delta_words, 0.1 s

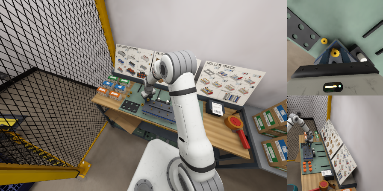R 39 697 498, 0 100 0, 88 0 48, 35. Base. Camera 1573, 0 79 62, 100 0 0

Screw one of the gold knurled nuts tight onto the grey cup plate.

R right 0 ccw 2 open 5 B500500500
